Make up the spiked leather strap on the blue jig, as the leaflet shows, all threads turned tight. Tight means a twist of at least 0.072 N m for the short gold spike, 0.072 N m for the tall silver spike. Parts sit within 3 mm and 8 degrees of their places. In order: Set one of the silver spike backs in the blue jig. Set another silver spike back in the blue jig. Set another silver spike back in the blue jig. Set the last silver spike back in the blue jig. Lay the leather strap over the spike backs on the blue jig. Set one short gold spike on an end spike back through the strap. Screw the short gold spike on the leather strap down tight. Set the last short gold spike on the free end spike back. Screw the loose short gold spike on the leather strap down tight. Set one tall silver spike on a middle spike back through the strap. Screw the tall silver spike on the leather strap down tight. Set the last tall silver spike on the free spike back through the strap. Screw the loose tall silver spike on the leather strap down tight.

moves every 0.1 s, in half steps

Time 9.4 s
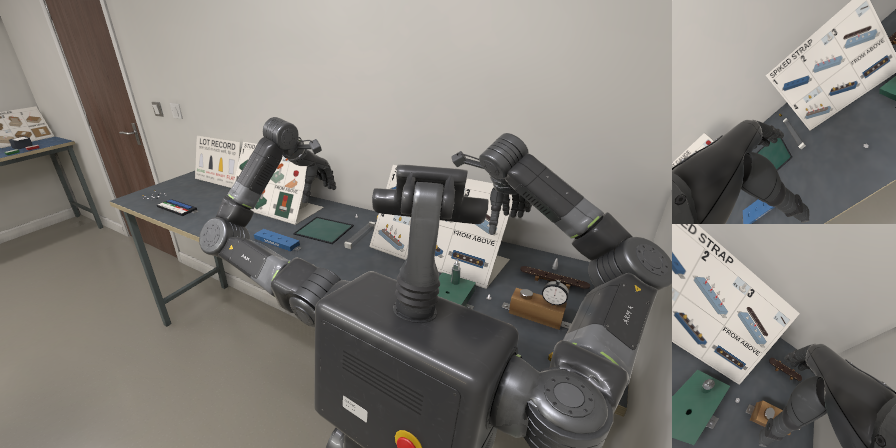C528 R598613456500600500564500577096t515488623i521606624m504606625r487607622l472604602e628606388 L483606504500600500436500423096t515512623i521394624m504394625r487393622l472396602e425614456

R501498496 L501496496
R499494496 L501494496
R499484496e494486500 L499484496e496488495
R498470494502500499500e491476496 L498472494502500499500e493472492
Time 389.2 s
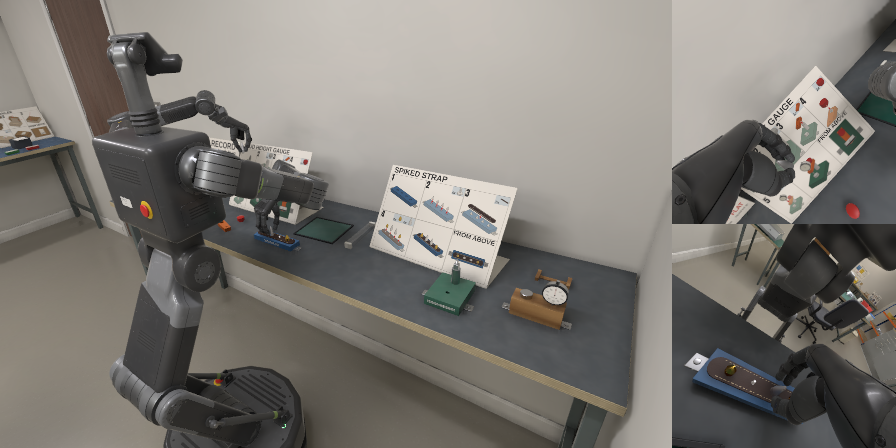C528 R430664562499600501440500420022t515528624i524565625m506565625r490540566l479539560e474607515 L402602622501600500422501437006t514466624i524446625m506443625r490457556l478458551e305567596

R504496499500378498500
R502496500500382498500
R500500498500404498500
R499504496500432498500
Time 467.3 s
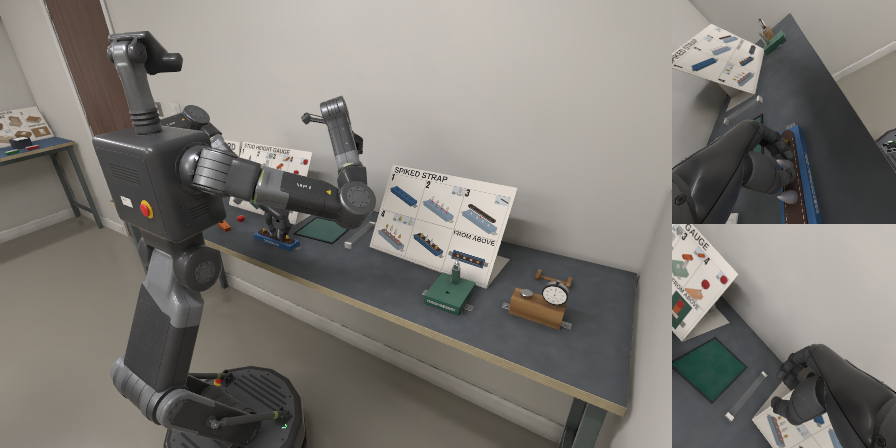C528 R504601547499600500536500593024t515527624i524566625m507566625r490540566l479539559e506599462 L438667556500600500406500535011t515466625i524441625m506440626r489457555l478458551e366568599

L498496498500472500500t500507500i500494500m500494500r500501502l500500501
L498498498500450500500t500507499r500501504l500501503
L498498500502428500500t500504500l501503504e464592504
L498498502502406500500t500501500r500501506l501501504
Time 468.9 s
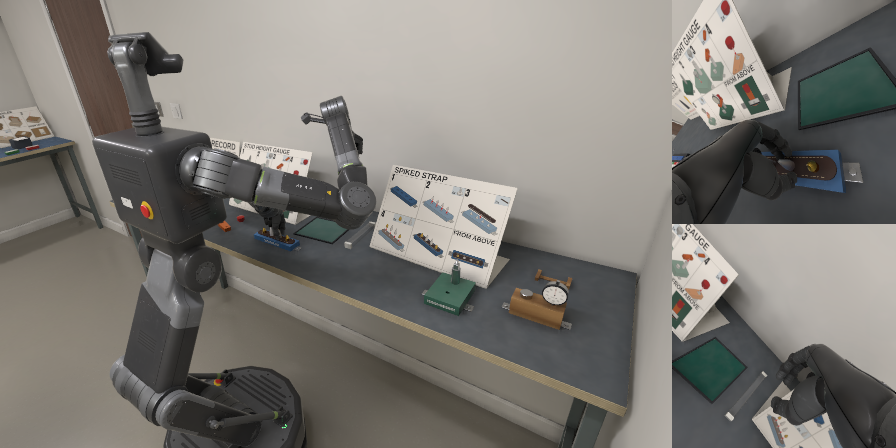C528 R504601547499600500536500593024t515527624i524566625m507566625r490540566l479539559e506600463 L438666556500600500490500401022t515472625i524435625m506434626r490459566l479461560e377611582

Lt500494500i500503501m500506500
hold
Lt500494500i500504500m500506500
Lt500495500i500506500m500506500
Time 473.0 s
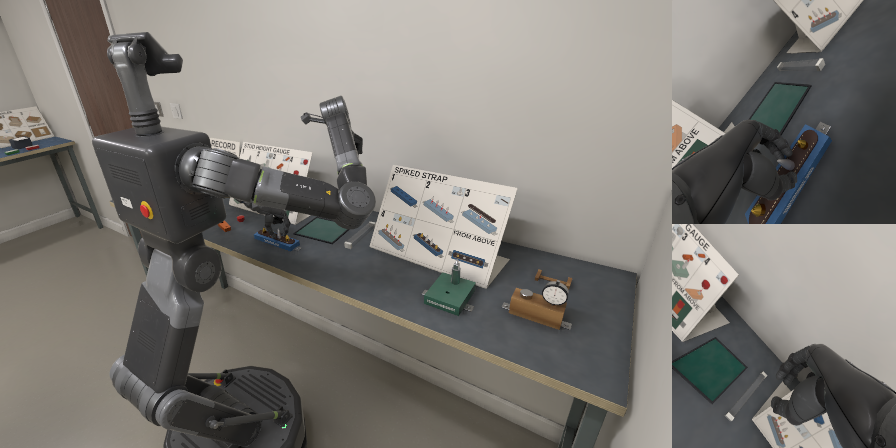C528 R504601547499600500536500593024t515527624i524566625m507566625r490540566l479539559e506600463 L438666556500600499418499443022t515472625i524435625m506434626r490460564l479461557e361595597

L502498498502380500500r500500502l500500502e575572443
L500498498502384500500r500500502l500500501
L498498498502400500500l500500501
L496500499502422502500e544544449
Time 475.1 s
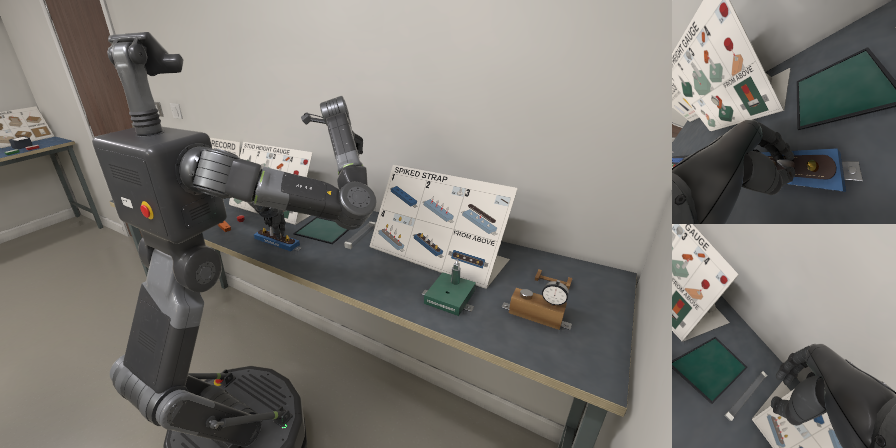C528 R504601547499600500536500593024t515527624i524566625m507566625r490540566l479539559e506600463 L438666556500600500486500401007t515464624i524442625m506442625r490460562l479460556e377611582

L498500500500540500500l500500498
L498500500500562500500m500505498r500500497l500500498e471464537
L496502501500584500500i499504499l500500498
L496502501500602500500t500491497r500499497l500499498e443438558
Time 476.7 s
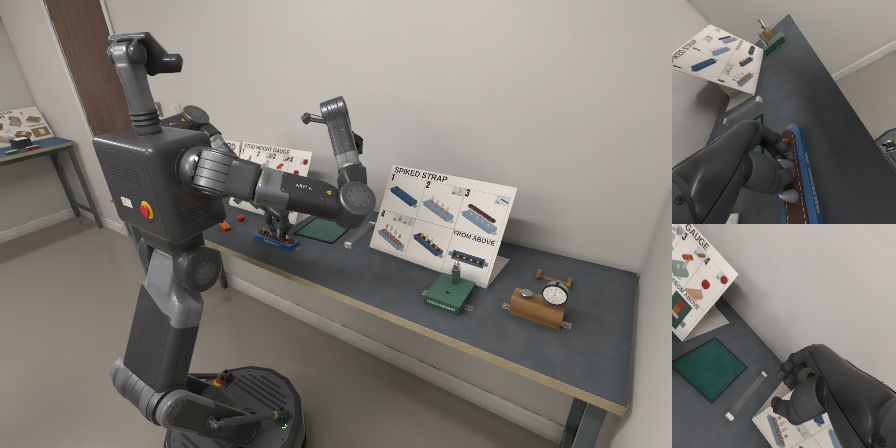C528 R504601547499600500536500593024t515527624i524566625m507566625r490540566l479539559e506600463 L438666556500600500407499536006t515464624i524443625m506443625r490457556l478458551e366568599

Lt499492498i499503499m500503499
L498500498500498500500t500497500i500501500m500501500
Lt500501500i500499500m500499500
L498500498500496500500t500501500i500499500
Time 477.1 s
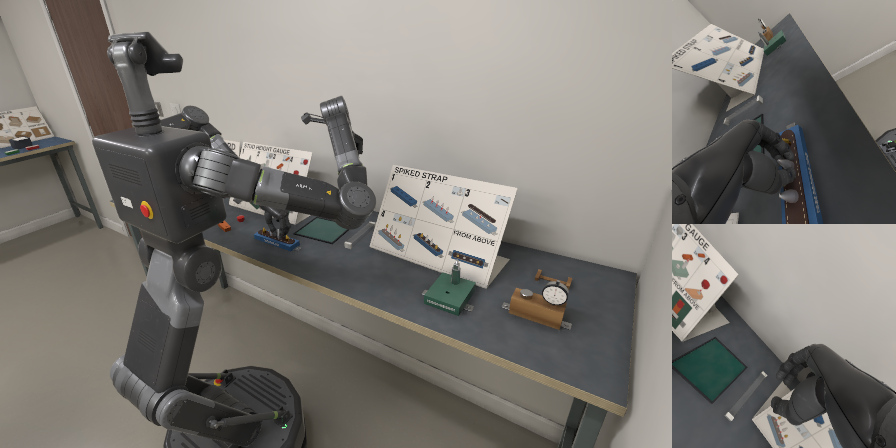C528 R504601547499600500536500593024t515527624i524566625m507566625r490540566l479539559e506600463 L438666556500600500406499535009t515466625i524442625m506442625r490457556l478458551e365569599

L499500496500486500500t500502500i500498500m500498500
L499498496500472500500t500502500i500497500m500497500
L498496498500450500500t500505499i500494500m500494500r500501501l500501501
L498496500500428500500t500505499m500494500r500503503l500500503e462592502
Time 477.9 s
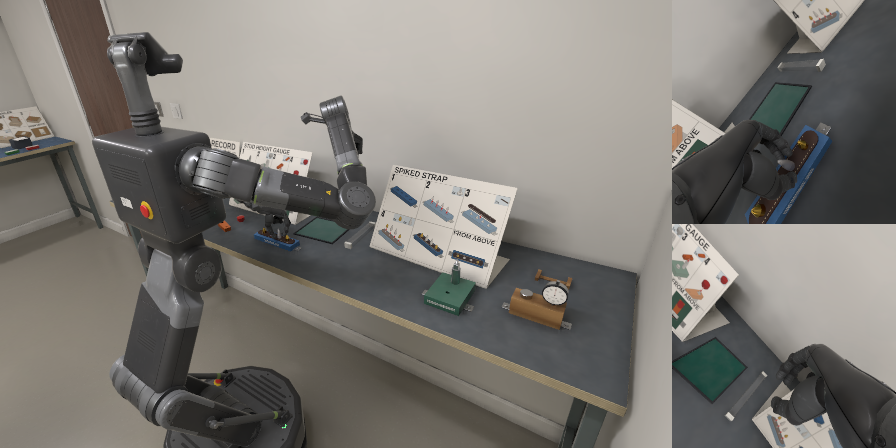C528 R504601547499600500536500593024t515527624i524566625m507566625r490540566l479539559e506600463 L438666556500600499418499443022t515472625i524435625m506435625r490460562l478461557e361596597

L500500498502380500500r500500502l501501503
L500498500502384500500r500500502l500500502e574566435
L498498498502398500500r500500502
L498498498502422502500r500500502
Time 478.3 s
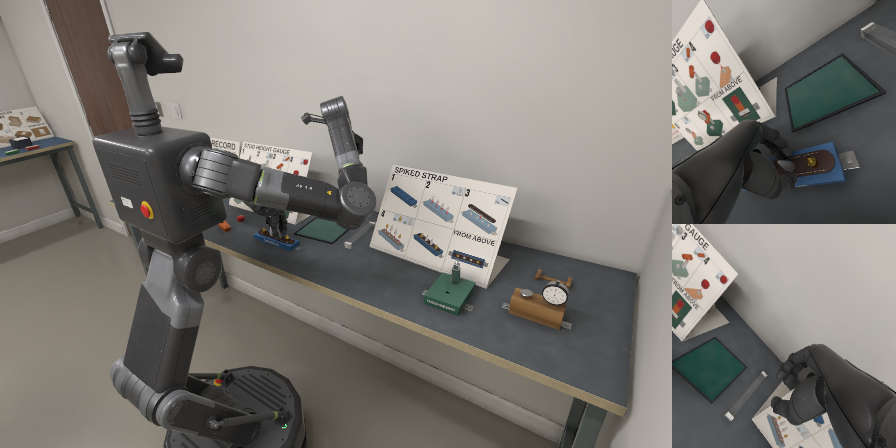C528 R504601547499600500536500593024t515527624i524566625m507566625r490540566l479539559e506600463 L439666556501600500477500403022t515472625i524435625m507435625r490460565l479461559e373609586

L496498499502456502500
L498498498
L498498500500496500500
hold
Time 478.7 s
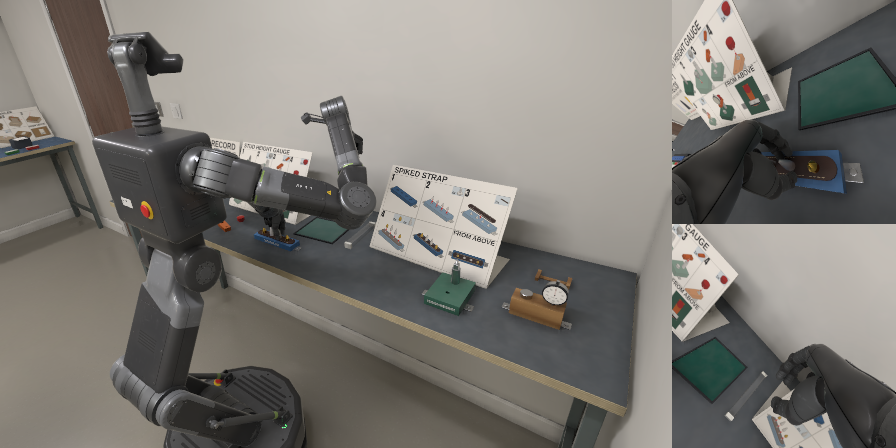C528 R504601547499600500536500593024t515527624i524566625m507566625r490540566l479539559e506600463 L438666556500600500490500401022t515472625i524435625m507435625r490460566l479461559e376613582

hold
Lt500494500i500505500m500505500
hold
L498498498t500494500i500505500m500505500
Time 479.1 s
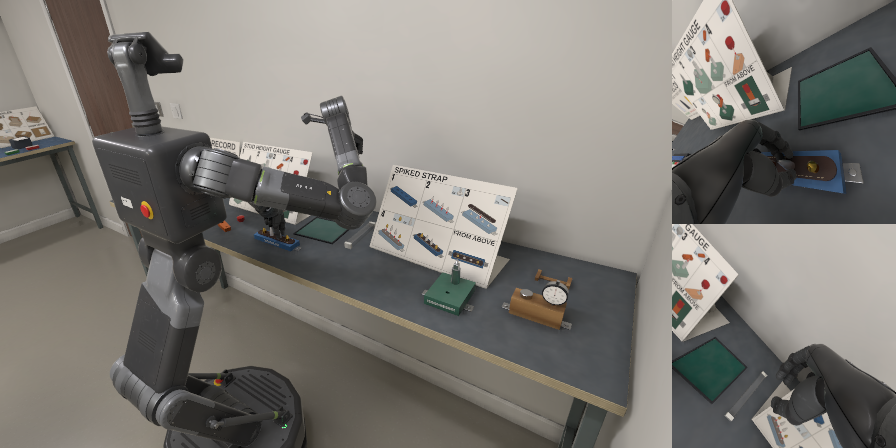C528 R504601547499600500536500593024t515527624i524566625m507566625r490540566l479539559e506600463 L438666556500600500490500401013t515467625i524439625m507439625r490460566l479461559e376613582

Lt500495500i500505500m500505500
Lt500495500i500505500m500505500
Lt500500499i500506500m499500500
Lt500496498i500502499m499502499
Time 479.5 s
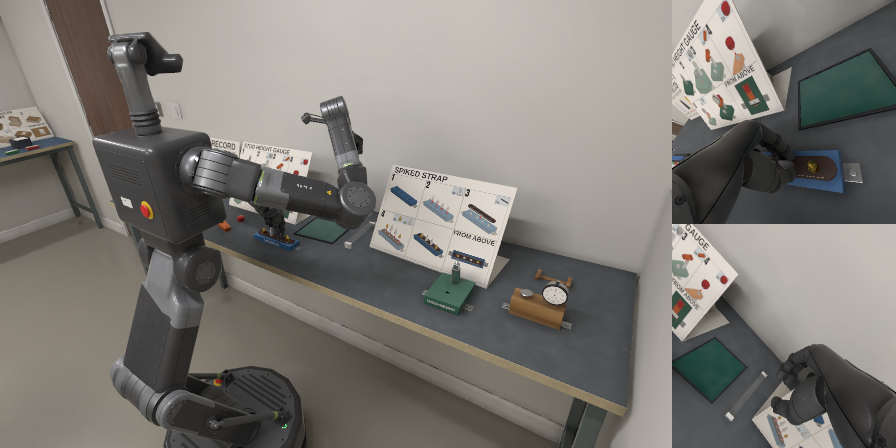C528 R504601547499600500536500593024t515527624i524566625m507566625r490540566l479539559e506600463 L439666556500600500490500401009t515466625i524443626m506441626r490460566l479461559e376613582

Lt500491497i499503498m500504498r500500499l500500499
Lt501490497r500500497l501500497
Lt501492498i499502499
L498498500500508500500t501492498i499503499r500500497
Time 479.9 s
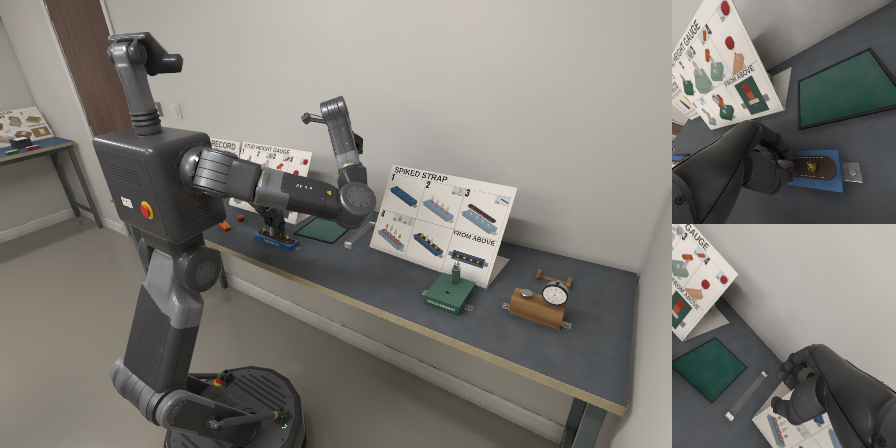C528 R504601547499600500536500593024t515527624i524566625m507566625r490540566l479539559e506600463 L438666556500600500489500401007t515464624i524443625m507441625r490460563l479461557e376613582

L498500500500520500500r500500497l500500498
L498500500500540500500l500500498e484474528
L496500499500562500500t500491498m499504498r500500497l500499498
L496500501500584500500t500491497i499504499m499505498r500499497l501499498e456448553
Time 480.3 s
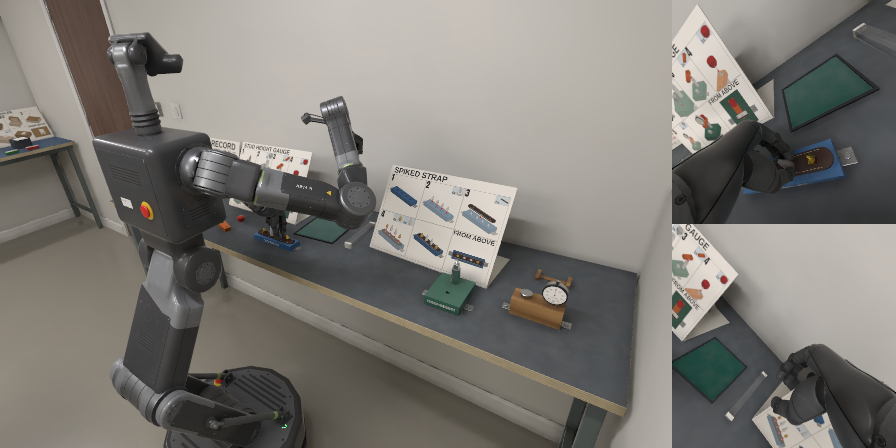C528 R504601547499600500536500593024t515527624i524566625m507566625r490540566l479539559e506600463 L438666556500600500459500409007t516464625i524443625m506442625r490460560l479460554e373608586

L496502501500602500500t500490497i499505499l501499498
L496502501500614500500t500489497r500499498l500499498e433428558
L496500499498620500500m500505498
L496500499498620500500r500499498l500499498e448414542
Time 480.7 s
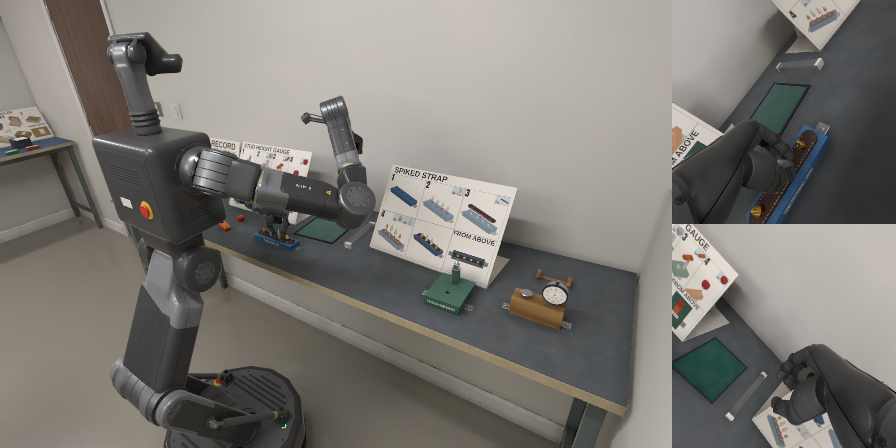C528 R504601547499600500536500593024t515527624i524566625m507566625r490540566l479539559e506600463 L438666556499600501408499462006t516464625i524443626m506442625r490459557l479459552e361595596

L496502499498622500500
L498502498498610498500e508390517
L498500498498588498500r499498499
L498498500498560498500
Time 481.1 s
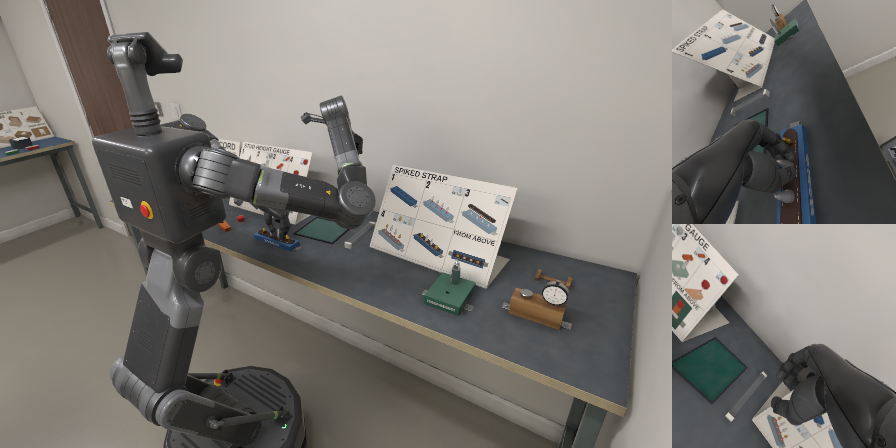C528 R504601547499600500536500593024t515527624i524566625m507566625r490540566l479539559e506600463 L438666556500600501404499528006t516464625i523444625m506442625r490458556l479458551e361576600

L500500500498530500500
hold
hold
Lt499489496
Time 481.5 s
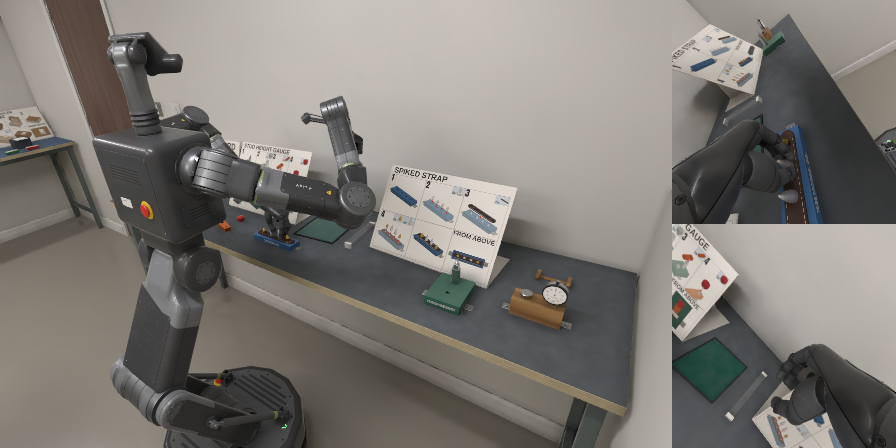C528 R504601547499600500536500593024t515527624i524566625m507566625r490540566l479539559e506600463 L438666556499600500407499536006t516464625i523444625m506442625r490457556l479458551e365569599

hold
Lt499492498i500503499m500504499
Lt500497500i500501500m500501500
L498500498500498500500t500501500i500499500m500499500
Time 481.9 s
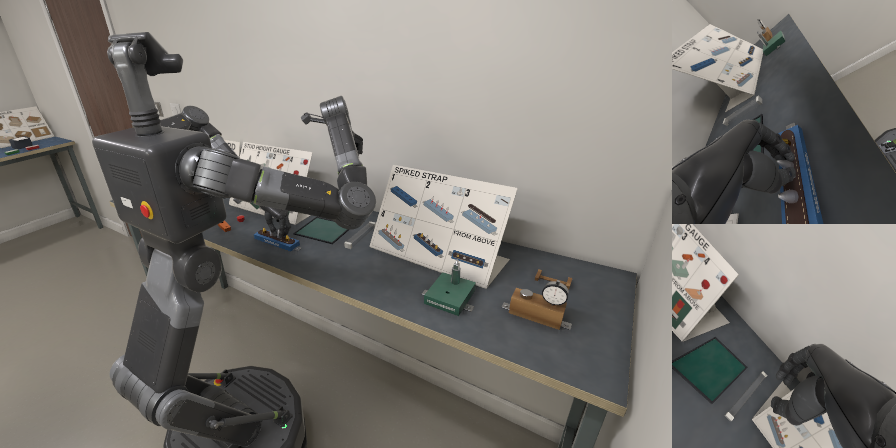C528 R504601547499600500536500593024t515527624i524566625m507566625r490540566l479539559e506600463 L438666556499600500407499536007t516465625i524444626m506442626r490457556l479458551e365569599

L498500498t500501500i500498500
L498500498500494500500t500501500i500498500m500498500
L500498498500486500500t500502500i500497500m500497500
L498496498500474500500t500506500i500494500m500494500r500501501l500501501
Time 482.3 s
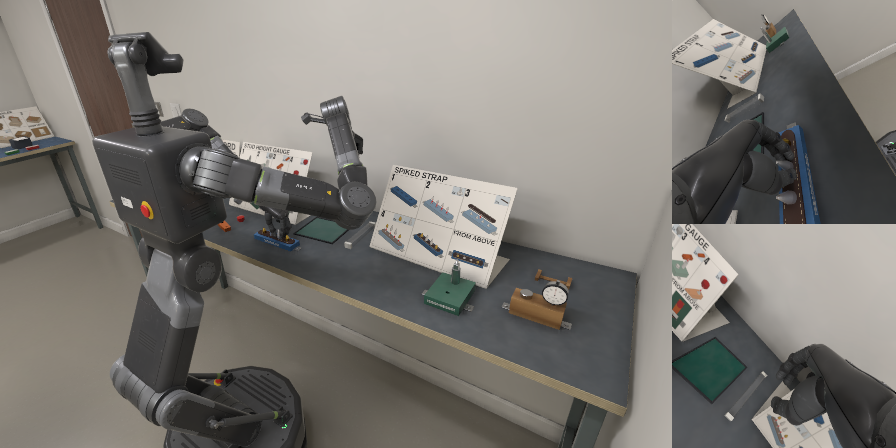C528 R504601547499600500536500593024t515527624i524566625m507566625r490540566l479539559e506600463 L438667555499600500405499530013t515467625i524441626m506439625r490457556l478458551e364571599

L498496498500450500500t500507499i500493500m500494500r500501502
L498496500502428498500t500504499m500497500r500502506l501502505
L498498500502404498500r500501504l500501504e483604487
L498496502502390498500l501502504
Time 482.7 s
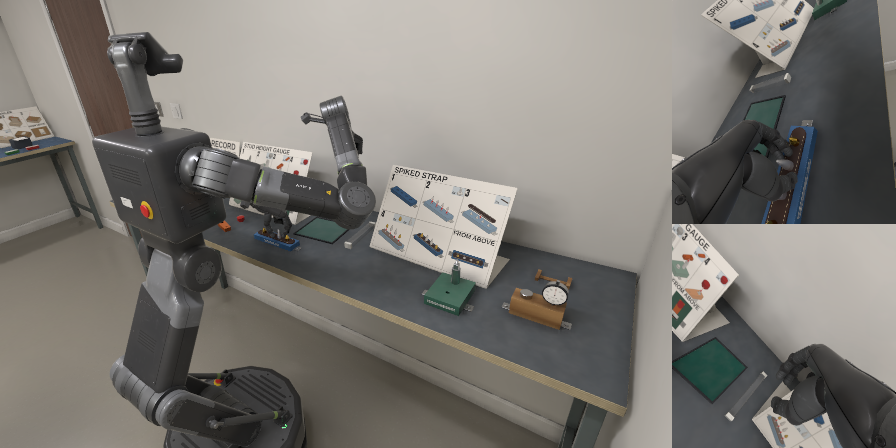C528 R504601547499600500536500593024t515527624i524566625m507566625r490540566l479539559e506600463 L438666556499600500402499480023t515472624i524435626m506434625r490459561l478460555e357588600

L502496500502380498500r500502503l500501504e545588462
L502498500502380500500r500502503
L502498498502380500500r500501503e575574441
L498498500502382500500l501499501
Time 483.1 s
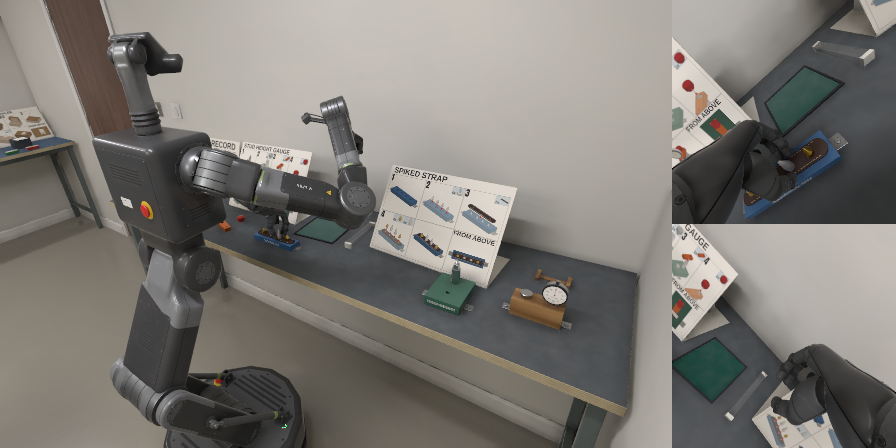C528 R504601547499600500536500593024t515527624i524566625m507566625r490540566l479539559e506600463 L439666556500600499446500416023t515472624i524435626m506434625r490461564l478461559e367604591

L498498498502398500500r500499502
L496498499502422502500e546540449
L498498498502456502500
hold
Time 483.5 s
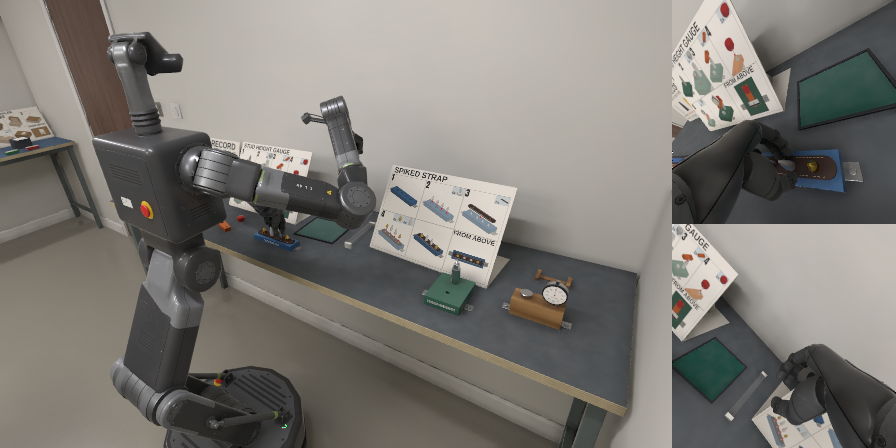C528 R504601547499600500536500593024t515527624i524566625m507566625r490540566l479539559e506600463 L438666556500600500489500401023t515472624i524435626m506434625r490460566l479461559e376613582

hold
hold
hold
Lt500496500i500506500m500505500
hold
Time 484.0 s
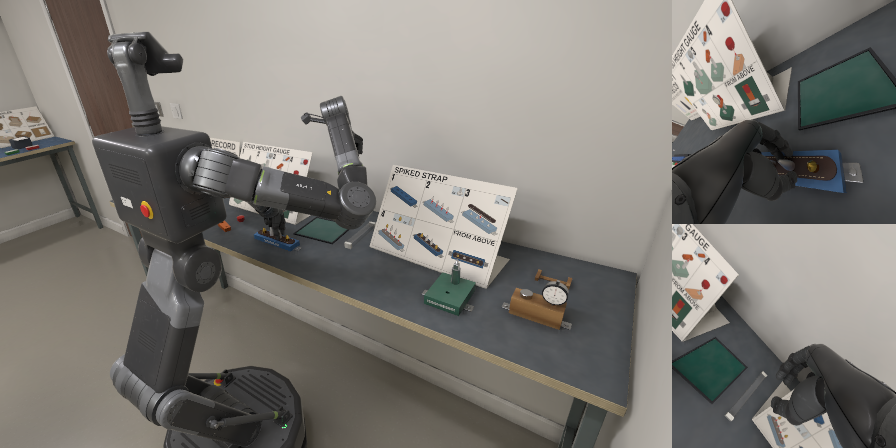C528 R504601547499600500536500593024t515527624i524566625m507566625r490540566l479539559e506600463 L438666556500600501489501401018t516471624i524437626m506437626r490460566l479461559e376613581

Lt499496500i500506500m500505500
Lt499496500i500506500m500505500
Lt500496500i500506500m500505500
Lt500496500i500507499m500506499
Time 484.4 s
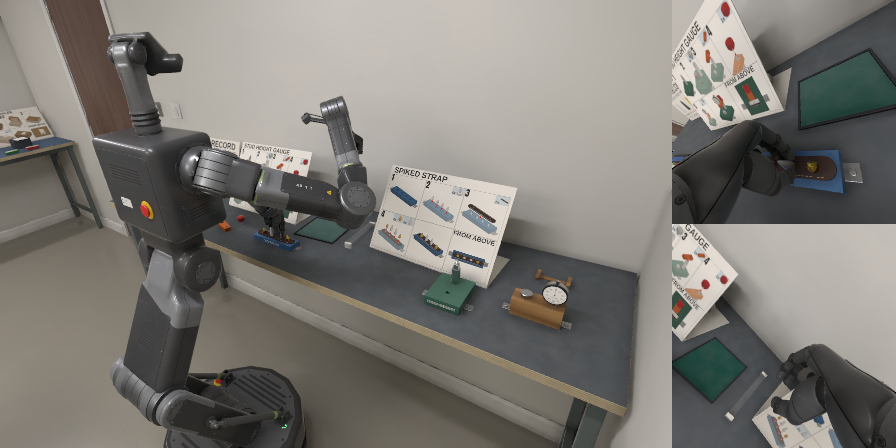C528 R504601547499600500536500593024t515527624i524566625m507566625r490540566l479539559e506600463 L439666556500600501489501401009t515466624i524444626m506442626r490460566l479461559e376613581

Lt501500500i499503499m500501499
Lt501496499i499503499m500502499
Lt501491497i498504498m500504498r500500497l500500498
Lm500504498
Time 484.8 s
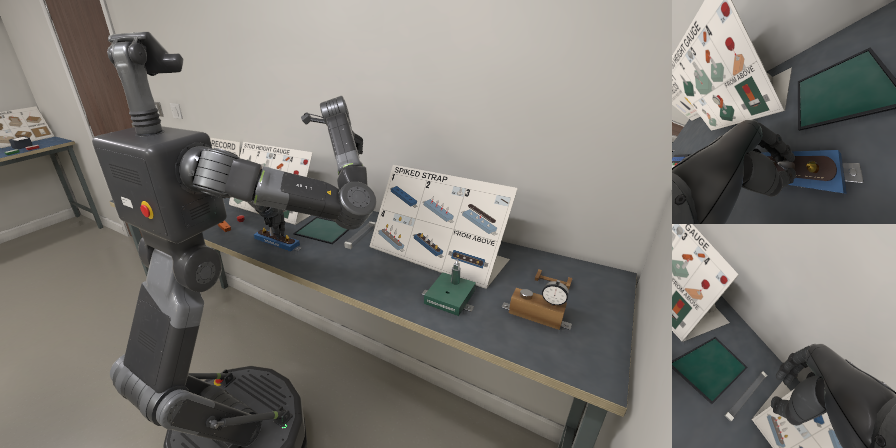C528 R504601547499600500536500593024t515527624i524566625m507566625r490540566l479539559e506600463 L439666556500600501489501401007t515466624i524445626m506443625r490460564l479460558e376613581

L498500498500506500500t500493498m500503499r500500497l500500497
L498500498500520500500r500500497
L496500501500540500500l501500498
L496500501500562500500r500500497l501499498
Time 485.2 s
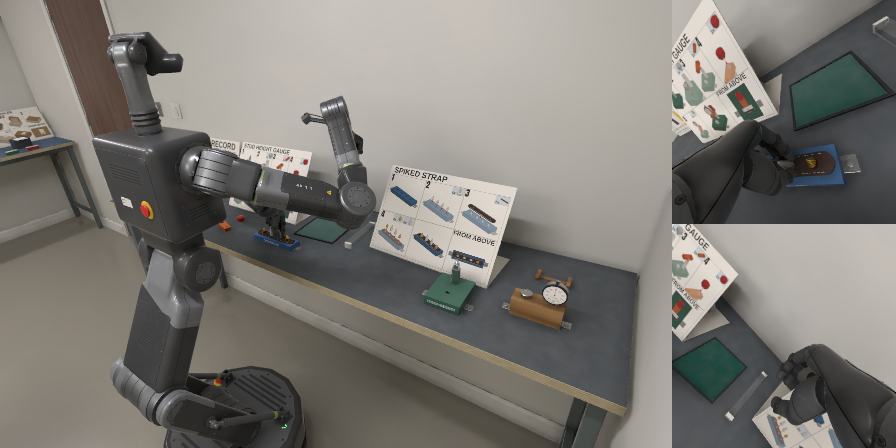C528 R504601547499600500536500593024t515527624i524566625m507566625r490540566l479539559e506600463 L439666556500600501472501404007t515465624i524444626m506443625r490460561l479460555e374611584

L496500499498584500500m500504498l500499498e454450553
L498502498498604500500t501492498i499505498r500499497l500500498
L496502499498614500500t501491497i499506498l500500498e433428560
L496500499500618500500l500499498
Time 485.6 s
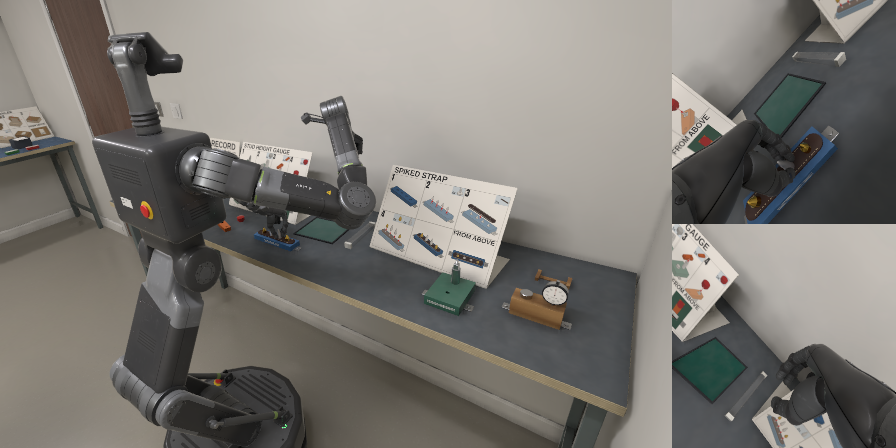C528 R504601547499600500536500593024t515527624i524566625m507566625r490540566l479539559e506600463 L438666556499600501417500444006t515465624i524445625m506443625r490459558l479460553e364600594

L496500499498620500500r500499499e444414545
L495502497498620500500e472402533
L496500499498610498500
L495500497498590498500m500505498r499499499l500499499
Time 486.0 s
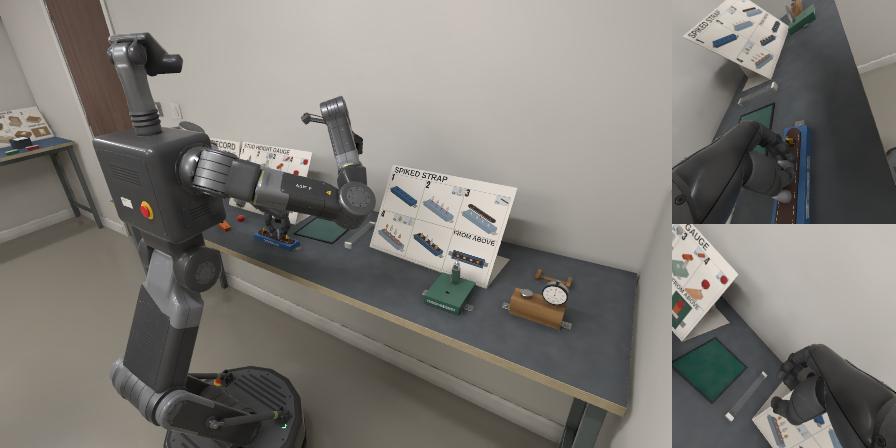C528 R504601547499600500536500593024t515527624i524566625m507566625r490540566l479539559e506600463 L438666556499600501401499517006t515465624i524445625m506443625r490459557l478459552e358582600

L498500498498560498500
L498500500498530500500
hold
hold
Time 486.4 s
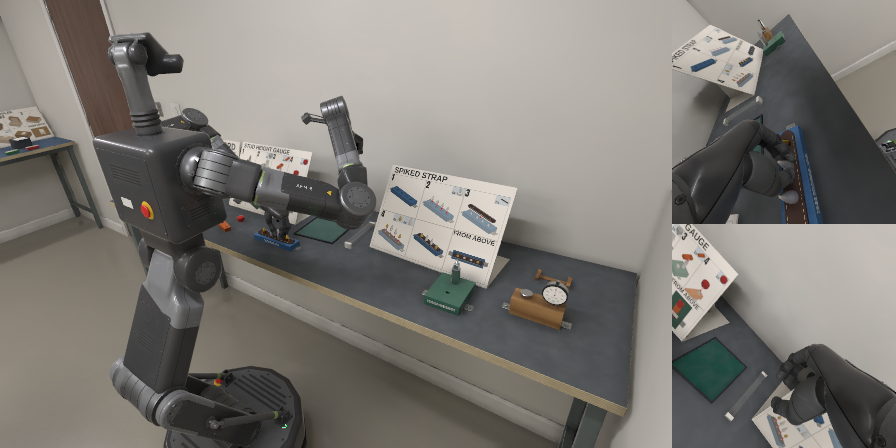C528 R504601547499600500536500593024t515527624i524566625m507566625r490540566l479539559e506600463 L438666556500600500407500536006t515465624i524445625m506443625r490458556l478458551e364571599

hold
Lt501493498i499503499m500503499r500499500
L498500498500498500500t500498500i500501500m500501500
Lt500501500i500499500m500499500r500501500
L498500498500496500500t500501500i500499500m500499500r500501500
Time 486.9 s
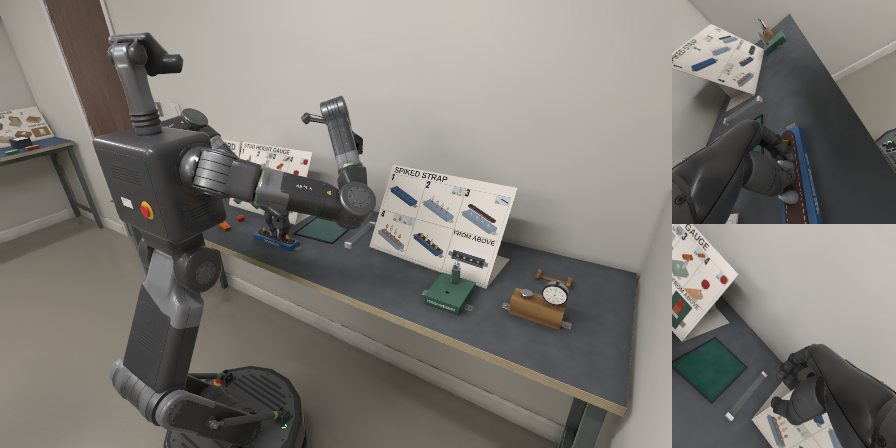C528 R504601547499600500536500593024t515527624i524566625m507566625r490540566l479539559e506600463 L438666556500600500406500535008t514466624i524444626m506442625r490458556l478458551e364571600

L498500498500486500500t500502500i500498500m500498500
L498498498500472500500t500502500i500497500m500497500
L498498498500450500500t500506500i500493500m500493500r500500501l500501501e462570506
L498496500502428500500t501505500i500492500r500502503l500500503
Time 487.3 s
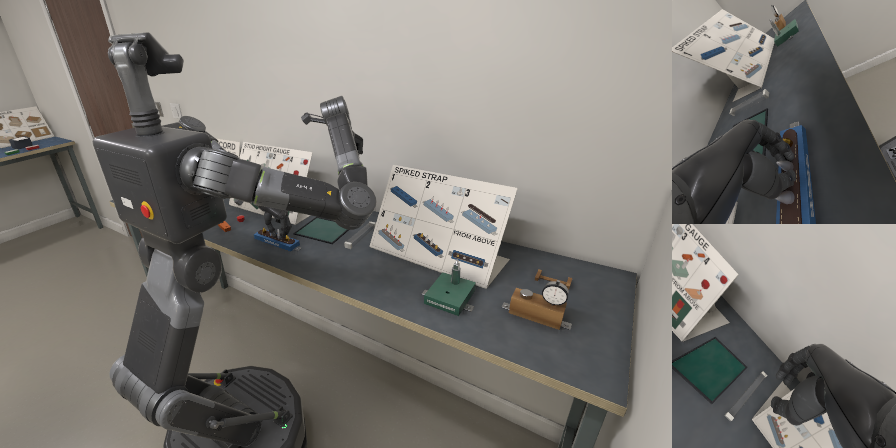C528 R504601547499600500536500593024t515527624i524566625m507566625r490540566l479539559e506600463 L438667555499600500402499519015t514470624i524441626m506438625r490458556l478458551e359579601

L498496502502406498500t501502500r500501506l500501504
L500496502502388498500l501502505e512598473
L500496502502380498500r500500503
L502496500502380498500r500500502l500500502e567576451
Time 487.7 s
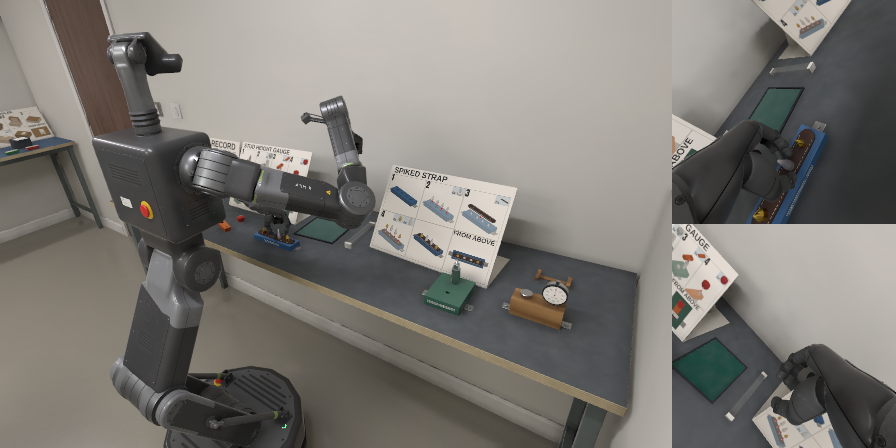C528 R504601547499600500536500593024t515527624i524566625m507566625r490540566l479539559e506600463 L438666556500600500412500452022t515472624i524435626m506434625r490460562l478460557e360597596

L500498498502378500500r500500502l500500502
L500498498502384500500r500500502e576568434
L498498498502400502500r500500502
L498498498502422502500r500500502
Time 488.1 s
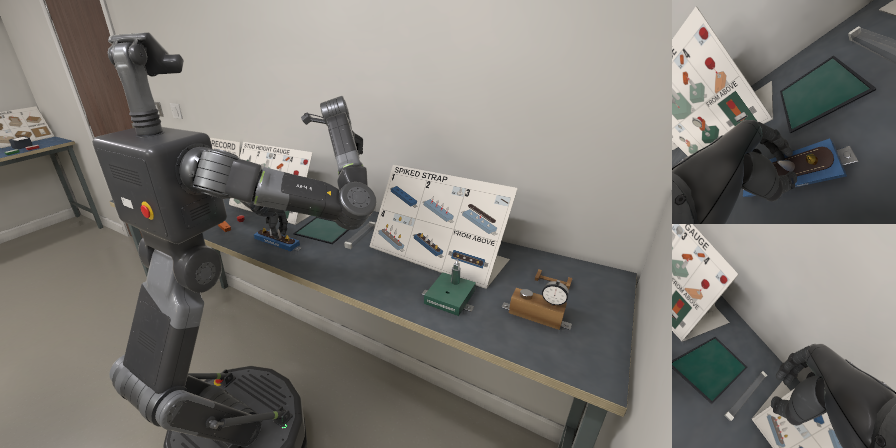C528 R504601547499600500536500593024t515527624i524566625m507566625r490540566l479539559e506600463 L439666556501600500470500405022t515472624i524435626m506434625r490460565l478460559e372611585

L498498498500454502500l501501501
hold
hold
hold
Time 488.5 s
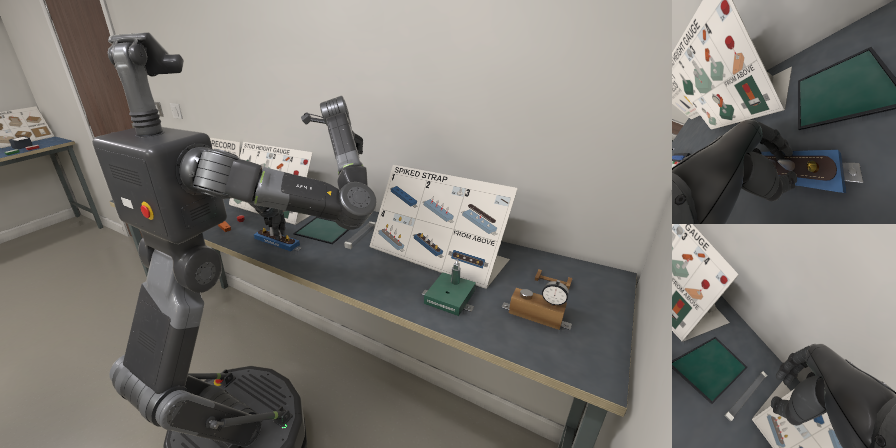C528 R504601547499600500536500593024t515527624i524566625m507566625r490540566l479539559e506600463 L438666556500600500490500401022t515472624i524435626m506434625r490460566l479461560e375614581

hold
Lt500496501i500506500m500505500
hold
Lt500495500i500506500m500505500
